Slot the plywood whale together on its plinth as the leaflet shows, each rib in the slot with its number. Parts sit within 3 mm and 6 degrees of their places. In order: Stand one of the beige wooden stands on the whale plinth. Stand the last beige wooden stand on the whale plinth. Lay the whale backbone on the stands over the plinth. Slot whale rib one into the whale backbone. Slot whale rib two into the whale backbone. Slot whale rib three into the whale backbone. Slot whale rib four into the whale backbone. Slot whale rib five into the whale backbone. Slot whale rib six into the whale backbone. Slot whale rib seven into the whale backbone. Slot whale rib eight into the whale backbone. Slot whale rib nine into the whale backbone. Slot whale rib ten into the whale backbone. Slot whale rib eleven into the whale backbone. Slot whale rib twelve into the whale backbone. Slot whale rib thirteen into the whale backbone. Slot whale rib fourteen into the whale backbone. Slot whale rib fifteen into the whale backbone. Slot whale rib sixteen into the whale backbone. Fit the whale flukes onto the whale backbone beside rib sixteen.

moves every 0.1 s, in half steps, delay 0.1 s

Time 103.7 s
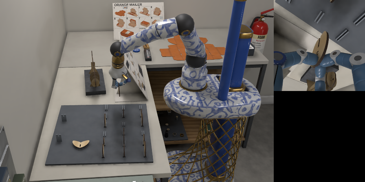C532 R480718614496596527402501482001t500489632i506505632m495505632e557625590

R460472507498462500500
R462474511500462502500
R462474513500464502500t500519485m523485472
R461474519500464502500
R463474521498462502500
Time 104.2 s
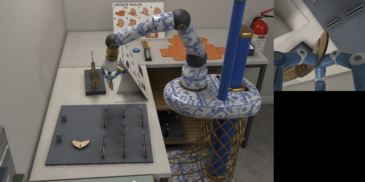C532 R468711616487596523414501450001t500489632i506505631m495505632e553622597

R467474527498462502500
R469474531498464502500
R471478533500464502500
R473480535500462502500
R475480539498462502500
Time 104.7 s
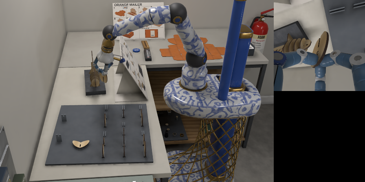C532 R459704624479596516437499423001t500489632i505505632m495505632e550618607

R479482541498464502500
R478486545500464502500e489496534
R480486545500464500500m523485471e487498532
R480488545500464500500e485498535
R480490547498462502500e485498537
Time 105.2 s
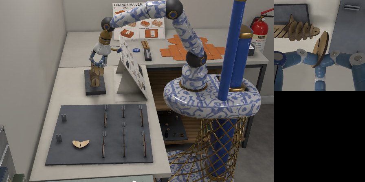C532 R453700636474596506467498405001t500489632i505505632m495505632e547616617

R482494547498464502500
R482494547500464502500
R482498547500462500500
R482500549498462500500
R480504557498466502500
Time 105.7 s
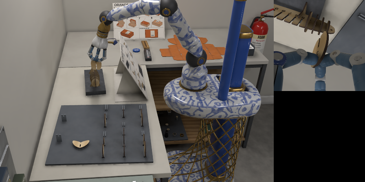C532 R448699648473596496502496400001t500489632i505505631m495505632e541617627

R478510561500472502500
R480520553500484502500
R485528539
R491518522500500500500t500518486m523484470
R498506506
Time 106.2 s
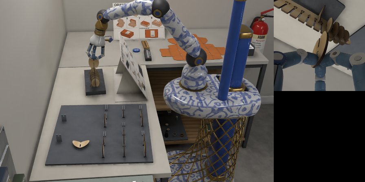C532 R444703662474596490519496402001t500489632i505505631m495505632e533622636

hold
hold
R500508500500500502500
R500518500
R502520502
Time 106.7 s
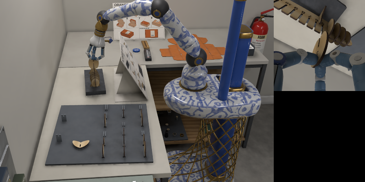C532 R443705662473596490519496402001t500489632i505505631m495505632e532622637

R502522502
R500528500
R500534500
R500538500
R500536500t500514490i482488481m519487478e488512494
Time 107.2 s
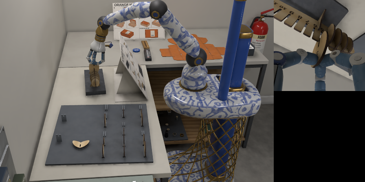C532 R443713662473596490519496402001t500489632i505505631m495505632e531624637

R502536500t500505497i493495495m508495494
R502534498t500499500i500500501m500500501
R500524500t500499500i501501500m499501500
R500514498t500498499i502501499m499501499
Rt500498499i502501499m498501499
